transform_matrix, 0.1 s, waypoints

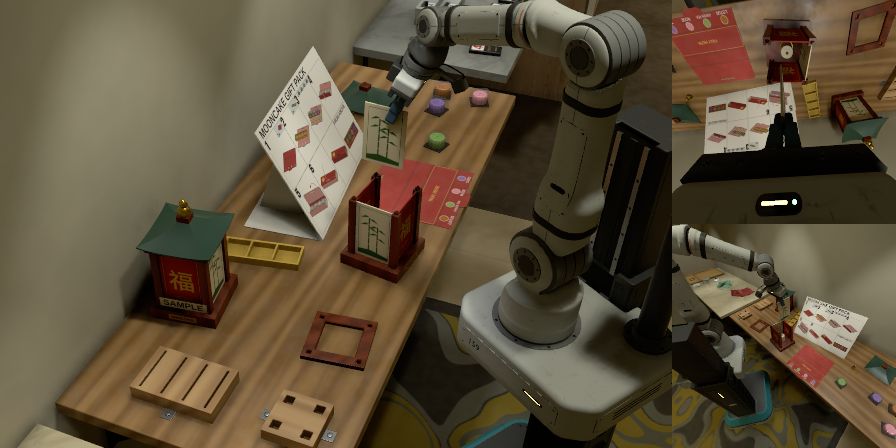R 106 -411 356, 19 -31 -93, 84 54 -1, 2. Base. Camera 1015 733 1242, -44 -65 -62, -83 56 1
matrix: -0.504 0.843 0.189 0.106 0.785 0.538 -0.306 -0.411 -0.360 -0.005 -0.933 0.356; gripper: 0.002
base: 0.000 0.000 0.000

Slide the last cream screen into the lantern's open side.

matrix: -0.416 0.898 0.144 0.068 0.848 0.440 -0.295 -0.411 -0.328 -0.001 -0.945 0.314; gripper: 0.000
